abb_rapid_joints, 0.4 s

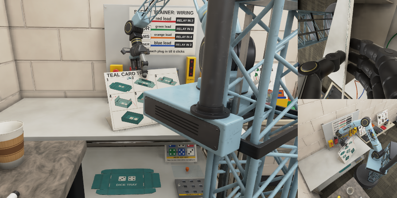R joints 32 41 34 99 -16 77 21, 607 -60 244, -49 10 -87, 85 -17 -50, 1, tips 0 -15 176, 30 10 177, 0 9 178, -30 9 178. Torso joints 581. Camera -358 591 474, 77 -56 -30, -58 -81 1
MoveAbsJ [31.8,41.2,34.4,98.5,-16.0,77.2,20.7], vmax, fine, tool0;
g_MoveTo 0.8;
Set_thumb [0.0,-14.6,176.2];
Set_index [30.3,10.2,177.3];
Set_middle [0.0,9.5,177.7];
Set_ring [-30.3,8.7,177.9];
Set_torso [581.4];

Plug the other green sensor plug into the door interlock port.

MoveAbsJ [31.9,41.1,34.4,98.7,-16.0,77.0,20.7], vmax, fine, tool0;
g_MoveTo 15.7;
Set_thumb [0.0,-22.7,174.9];
Set_index [30.3,17.8,177.5];
Set_middle [0.0,18.7,177.8];
Set_ring [-30.3,17.2,178.1];
